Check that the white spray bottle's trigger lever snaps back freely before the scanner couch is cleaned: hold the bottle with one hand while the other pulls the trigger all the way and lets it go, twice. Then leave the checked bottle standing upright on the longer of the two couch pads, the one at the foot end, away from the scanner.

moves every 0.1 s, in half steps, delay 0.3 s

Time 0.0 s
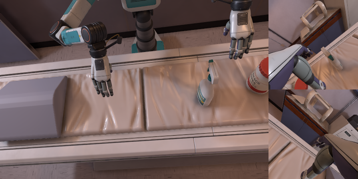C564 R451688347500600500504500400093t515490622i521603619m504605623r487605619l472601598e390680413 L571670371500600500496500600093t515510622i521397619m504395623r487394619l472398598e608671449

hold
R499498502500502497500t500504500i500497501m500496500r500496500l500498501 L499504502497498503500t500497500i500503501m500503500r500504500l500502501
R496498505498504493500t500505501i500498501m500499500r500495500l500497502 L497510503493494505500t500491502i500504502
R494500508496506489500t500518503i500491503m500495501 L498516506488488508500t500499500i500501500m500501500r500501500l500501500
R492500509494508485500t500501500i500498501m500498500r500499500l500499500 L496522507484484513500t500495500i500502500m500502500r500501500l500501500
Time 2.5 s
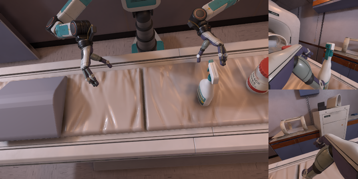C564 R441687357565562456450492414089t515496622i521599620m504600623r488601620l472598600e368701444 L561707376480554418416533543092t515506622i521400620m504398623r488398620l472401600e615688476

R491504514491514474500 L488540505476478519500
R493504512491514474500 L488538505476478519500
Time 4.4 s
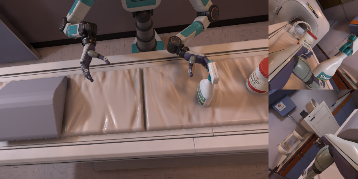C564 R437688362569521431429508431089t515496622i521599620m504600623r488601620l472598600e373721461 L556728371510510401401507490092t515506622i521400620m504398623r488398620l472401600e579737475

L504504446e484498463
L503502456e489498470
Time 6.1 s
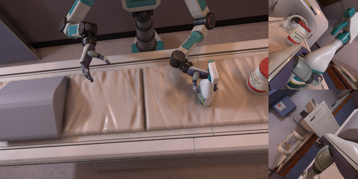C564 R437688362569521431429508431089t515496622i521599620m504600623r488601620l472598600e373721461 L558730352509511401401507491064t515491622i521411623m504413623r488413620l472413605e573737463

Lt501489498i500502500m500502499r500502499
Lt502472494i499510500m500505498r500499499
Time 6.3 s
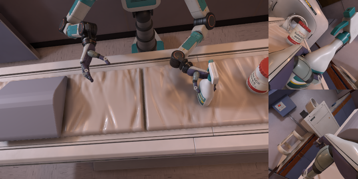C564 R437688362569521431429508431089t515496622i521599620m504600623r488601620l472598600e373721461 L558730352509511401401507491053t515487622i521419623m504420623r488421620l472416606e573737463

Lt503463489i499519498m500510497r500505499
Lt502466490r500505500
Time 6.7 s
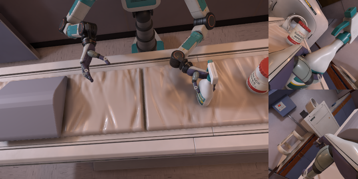C564 R437688362569521431429508431089t515496622i521599620m504600623r488601620l472598600e373721461 L558730352509511401401507491051t516486622i521419623m504420623r487421619l472421607e573737463

Lt503462487r501505499
Li499521497r500505499
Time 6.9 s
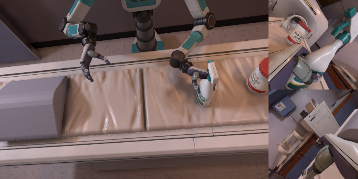C564 R437688362569521431429508431089t515496622i521599620m504600623r488601620l472598600e373721461 L558730352509510401401507491050t516486622i521420623m504421623r487422620l472421607e573737462

hold
L500496500
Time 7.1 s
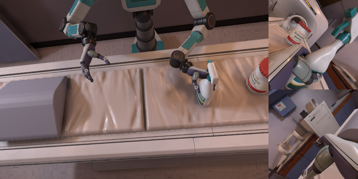C564 R437688362569521431429508431089t515496622i521599620m504600623r488601620l472598600e373721461 L558730352509511401401507491050t516486622i521421623m504422623r487422620l472423607e573737463

L494482501
L484466500499502502500
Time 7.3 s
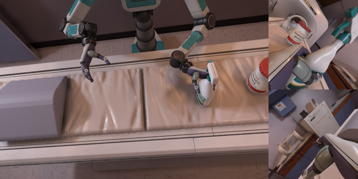C564 R437688362569521431429508431089t515496622i521599620m504600623r488601620l472598600e373721461 L558730352509511401401507491050t516486623i521421623m504422623r487423619l472425608e573737462

L467450499497504500500
L452450499497506500500e487498479
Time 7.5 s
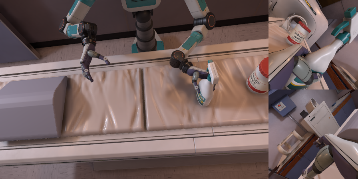C564 R437688362569521431429508431089t515496622i521599620m504600623r488601620l472598600e373721461 L558730352509511401401507491050t516486623i520421623m503422623r487423619l472425608e573737462

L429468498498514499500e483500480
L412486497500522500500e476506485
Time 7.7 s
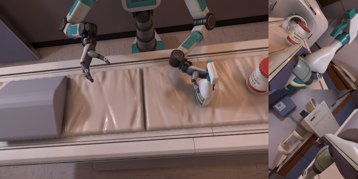C564 R437688362569521431429508431089t515496622i521599620m504600623r488601620l472598600e373721461 L556726352508511401401507492050t514486623i520421623m503422623r487422619l471425608e572737461

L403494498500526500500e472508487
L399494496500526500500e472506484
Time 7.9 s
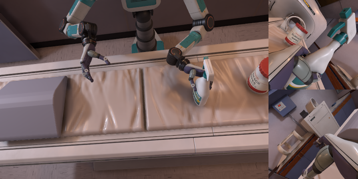C564 R437688362569521431429508431089t515496622i521599620m504600623r488601620l472598600e373721461 L549722351505510401400507495049t514486622i520421623m503422623r487422619l471425608e570737458

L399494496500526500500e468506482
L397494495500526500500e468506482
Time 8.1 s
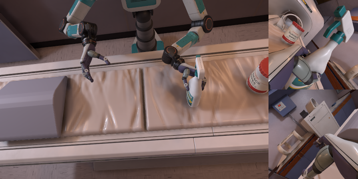C564 R437688362569521431429508431089t515496622i521599620m504600623r488601620l472598600e373721461 L539721351496511401400507504049t514485622i520421623m503422623r487422619l471425608e567738457

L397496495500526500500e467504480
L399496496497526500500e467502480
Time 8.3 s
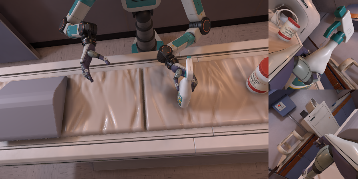C564 R437688362569521431429508431089t515496622i521599620m504600623r488601620l472598600e373721461 L530721350489511401401507512049t514485622i520421623m503422623r487422619l471425608e565738456

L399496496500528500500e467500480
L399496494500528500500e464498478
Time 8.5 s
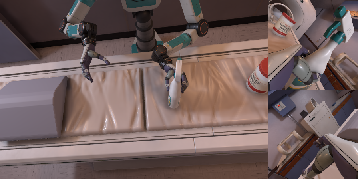C564 R437688362569521431429508431089t515496622i521599620m504600623r488601620l472598600e373721461 L515721350477511403403507524049t514485622i520421623m503422623r487422619l471425608e559739453

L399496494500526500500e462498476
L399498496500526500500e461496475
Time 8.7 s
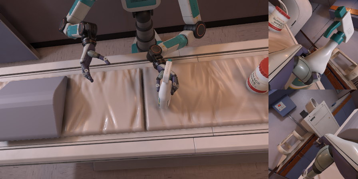C564 R437688362569521431429508431089t515496622i521599620m504600623r488601620l472598600e373721461 L504721349468510406406507533049t514485622i520421623m503422623r487422619l471425608e555739451

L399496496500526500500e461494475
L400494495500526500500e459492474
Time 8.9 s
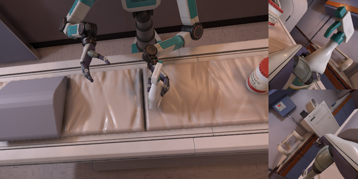C564 R437688362569521431429508431089t515496622i521599620m504600623r488601620l472598600e373721461 L495721348460510409409507540049t514485622i520421623m503422623r487422619l471425608e553739449

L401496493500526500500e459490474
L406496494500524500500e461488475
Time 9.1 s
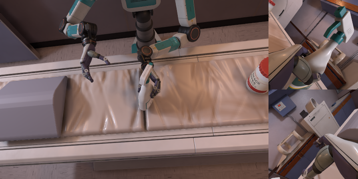C564 R437688362569521431429509431089t515496622i521599620m504600623r488601620l472598600e373721461 L484721348452510413413507549049t514485622i520421623m503422623r487422619l471425608e549739447

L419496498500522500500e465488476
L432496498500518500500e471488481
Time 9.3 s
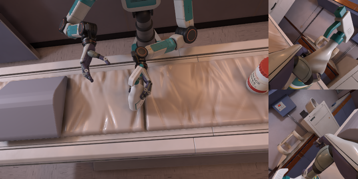C564 R437688362569521431429508431089t515496622i521599620m504600623r488601620l472598600e373721461 L469721347442510420420507559049t514485622i520421623m503422623r487422619l471425608e542737442

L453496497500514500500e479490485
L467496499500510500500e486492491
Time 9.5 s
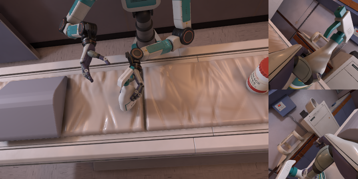C564 R437688362569521431429508431089t515496622i521599620m504600623r488601620l472598600e373721461 L459721347435510425425507566049t514485622i520421623m503422623r487422619l471425608e537736440

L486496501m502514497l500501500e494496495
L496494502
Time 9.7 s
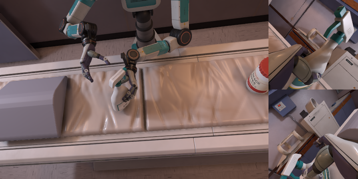C564 R437688362569521431429508431089t515496622i521599620m504600623r488601620l472598600e373721461 L452721346430510429430507571049t514485622i520421623m503422623r487422619l471425608e535735438

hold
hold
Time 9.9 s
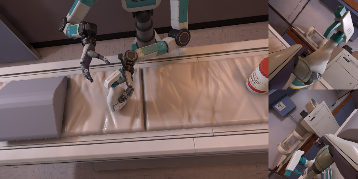C564 R437688362569521431429508431089t515496622i521599620m504600623r488601620l472598600e373721461 L449721346428510431432507573049t514485622i520421623m503422623r487422619l471425608e534734438

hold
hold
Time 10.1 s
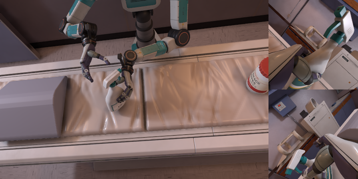C564 R437688362569521431429509431089t515496622i521599620m504600623r488601620l472598600e373721461 L448721346428510431432507573049t514485622i520421623m504421623r487422619l471424607e534734438

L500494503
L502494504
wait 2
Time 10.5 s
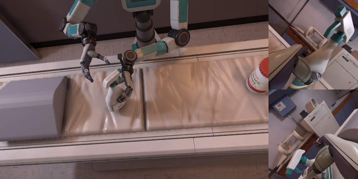C564 R437688362569521431429509431089t515496622i521599620m504600623r488601620l472598600e373721461 L449721346428510431432507573049t514485622i520421623m504421623r487422619l471424607e534734438

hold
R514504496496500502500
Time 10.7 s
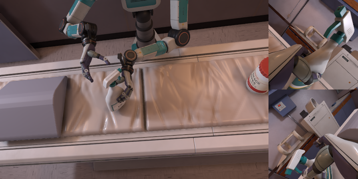C564 R437688362569521431429508431089t515496622i521599620m504600623r488601620l472598600e373721461 L449721346428510431432507573049t514485622i520421623m504421623r487422619l471424607e534735438

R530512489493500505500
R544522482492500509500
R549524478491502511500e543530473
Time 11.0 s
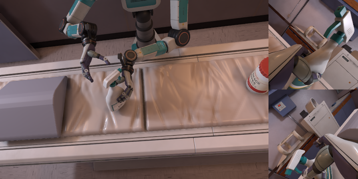C564 R437688362569521431429508431089t515496622i521599620m504600623r488601620l472598600e373721461 L449721346428510431432507573049t514485622i520421623m504421623r487422619l471424607e534735438

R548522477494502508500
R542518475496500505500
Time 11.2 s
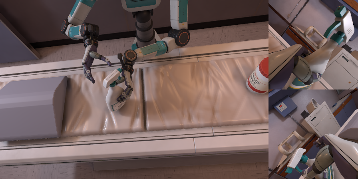C564 R441690360569521431428504430089t515496622i521599620m504600623r488601620l472598600e378725459 L449721346428510431432507573049t514485622i520421623m504421623r487422619l471424607e534735438

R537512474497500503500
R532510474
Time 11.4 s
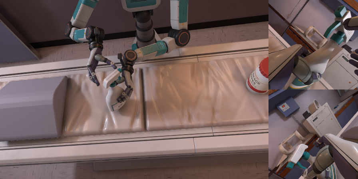C564 R445692358568521430428500431089t515496622i521599620m504600623r488601620l472598600e381727457 L449721346428510431432507573049t514485622i520421623m504421623r487422619l471424607e534735438

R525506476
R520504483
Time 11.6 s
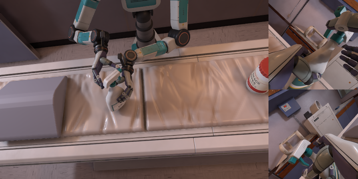C564 R450695354567522429428497431089t515496622i521599620m504600623r488601620l472598600e388730453 L449721346428510431432507573049t514485622i520421623m504421623r487422619l471424607e534735438

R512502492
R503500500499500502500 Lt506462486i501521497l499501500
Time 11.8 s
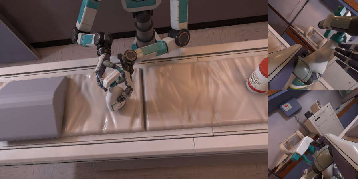C564 R453696352567522429428497431089t515496622i521599620m504600623r488601620l472598600e390731451 L449721346428510431432507573049t514485622i520421623m504421623r487422619l471424607e534735438

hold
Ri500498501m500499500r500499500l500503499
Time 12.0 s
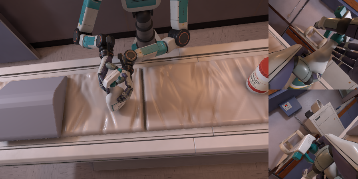C564 R456697349567522429428497431089t515496622i521599620m504600623r488601620l472598600e393732449 L449721346428510431432507573049t514485622i520421623m504421623r487422619l471424607e534735438

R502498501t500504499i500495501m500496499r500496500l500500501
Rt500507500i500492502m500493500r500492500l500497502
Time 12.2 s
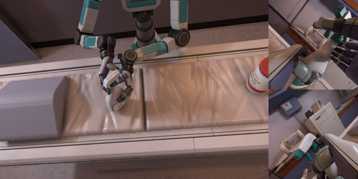C564 R456697349567522429428497431089t515496622i521599620m504600623r488601620l472598600e393732449 L449721346428510431432507573049t514485622i520421623m504421623r487422619l471424607e534735438

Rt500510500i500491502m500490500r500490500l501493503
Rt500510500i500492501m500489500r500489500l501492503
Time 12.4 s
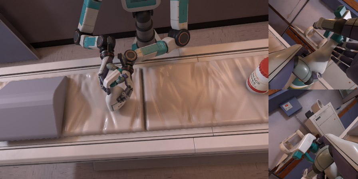C564 R456697349567522429428496431088t515496622i521598621m504599623r488600620l472600599e393732449 L449721346428510431432507573049t515485622i521421623m504421623r487422619l470424607e534735438

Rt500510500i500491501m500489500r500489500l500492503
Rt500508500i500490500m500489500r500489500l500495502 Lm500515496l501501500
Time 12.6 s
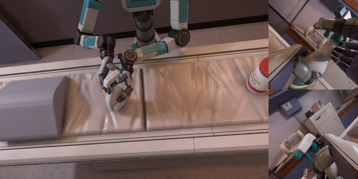C564 R456697349567522429428496431079t515500622i521593622m504595623r488595620l472597601e393732449 L449721346428510431432507573049t515485622i521421623m504421623r487422619l470424607e534735438

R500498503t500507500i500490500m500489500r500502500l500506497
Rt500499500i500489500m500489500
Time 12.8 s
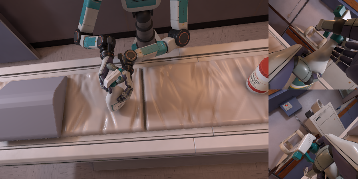C564 R456697349567522429428496431066t515507622i521588623m504587623r488588620l472592603e393732449 L449721346428510431432507573049t515485622i521421623m504421623r487422619l470424607e534735438

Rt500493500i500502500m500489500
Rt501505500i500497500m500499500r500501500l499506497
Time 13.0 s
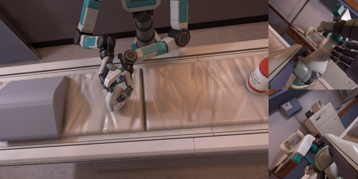C564 R456697349567522429428496431055t515511622i521581623m504581623r488584620l472590604e393732449 L449721346428510431432507573049t515485622i521421623m503421623r487422619l471424607e534735438

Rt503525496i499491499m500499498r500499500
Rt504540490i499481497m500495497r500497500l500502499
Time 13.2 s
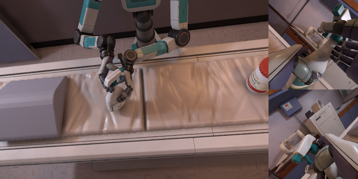C564 R456697349567522429428496431053t514509622i521578623m504575623r488588620l472596601e393732449 L449721346428510431432507573049t515485622i521421623m503421623r487422619l471424607e534735438

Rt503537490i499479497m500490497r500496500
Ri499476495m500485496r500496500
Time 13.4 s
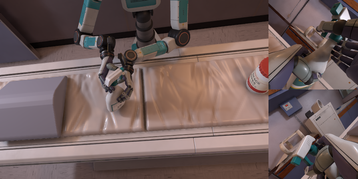C564 R456697349567522429428496431055t514507622i521579623m504574624r488588620l472598600e393732449 L449721346428510431432507573049t515485622i521421623m503421623r487422619l471425607e534735438

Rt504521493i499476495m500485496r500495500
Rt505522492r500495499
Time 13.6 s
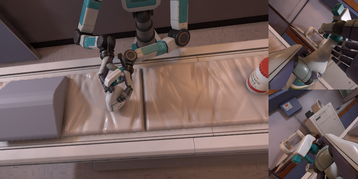C564 R456697349567522429428496431036t514524620i521575623m504574622r488586620l472600599e393732449 L449721346428510431432508573049t514485622i521421623m503421623r487422619l471424607e534735438

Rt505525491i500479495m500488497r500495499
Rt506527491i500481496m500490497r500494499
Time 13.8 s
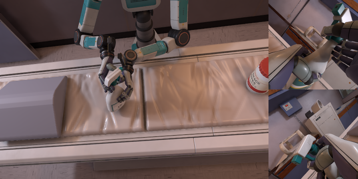C564 R456697349567522429428496431033t514525620i521573622m504572622r488584620l472600599e393732449 L449721346428510431431508572049t514485622i521421623m503421623r487422619l471424607e534735438

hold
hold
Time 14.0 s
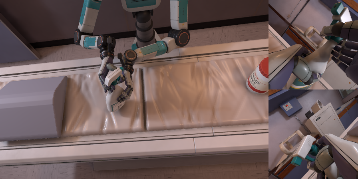C564 R456697349567522429428496431033t513523621i521571622m504570622r488580619l472600599e393732449 L449721347428510431431508572049t514485622i521421623m503421623r487422619l471424607e534735438

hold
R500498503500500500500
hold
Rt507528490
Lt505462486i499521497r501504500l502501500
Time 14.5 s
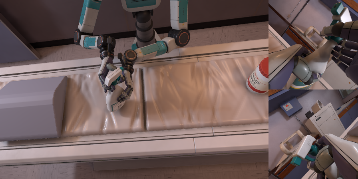C564 R456697349567521429428495431034t513523621i521571623m504570622r488580619l472600599e393732449 L449721347428510431432508572049t514485622i521421623m503421623r487422619l471424607e534735438

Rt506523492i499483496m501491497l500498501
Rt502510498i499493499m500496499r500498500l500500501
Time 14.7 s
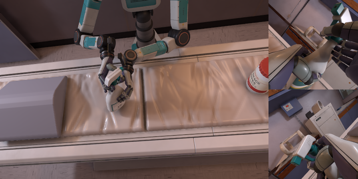C564 R455697349567521429428495431033t514523621i521571623m504570622r488580619l472600599e393732449 L449721347428510431432508573049t514485622i521421623m503421623r487422619l471424607e534735438

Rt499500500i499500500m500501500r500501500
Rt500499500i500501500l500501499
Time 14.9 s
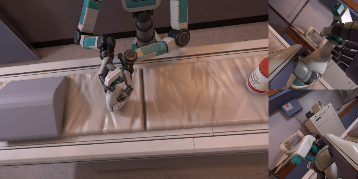C564 R455697349567521429428495431033t514523621i522572623m504570622r488580619l472600599e393732449 L449721347428510431432508573049t514485622i521421623m503421623r487422620l472424607e534735438

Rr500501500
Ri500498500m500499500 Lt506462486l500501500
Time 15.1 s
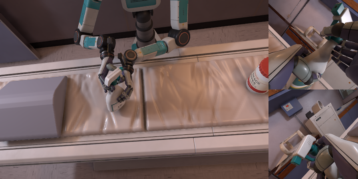C564 R455697349567522429428495431035t514522621i521572623m504571622r488580619l472599599e393732449 L449721347428510431432508573049t514485622i521421623m503421623r487422620l472424607e534735438

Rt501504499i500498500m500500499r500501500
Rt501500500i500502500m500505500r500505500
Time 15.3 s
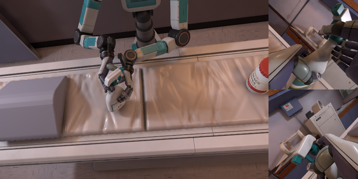C564 R456697349567522429428495431043t513516621i521576623m504573623r488582619l472600599e393732449 L449721346428510431432508573049t514485622i521421623m503421623r487422620l472424607e534735438

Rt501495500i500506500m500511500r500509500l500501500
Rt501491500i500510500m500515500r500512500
